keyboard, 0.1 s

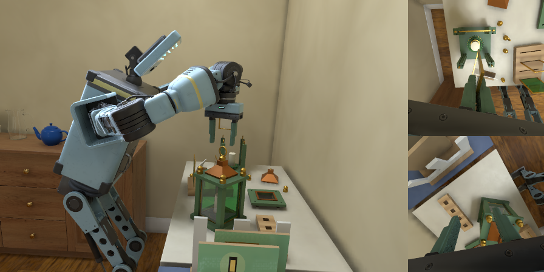R 69 233 913, 0 100 0, -92 1 39, 56. L 175 234 1697, -1 100 -1, -29 -1 -96, 4. Base. Camera 622, 1 24 97, 100 -5 0

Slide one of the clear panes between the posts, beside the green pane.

L> d11 f8 w14 q4 x4
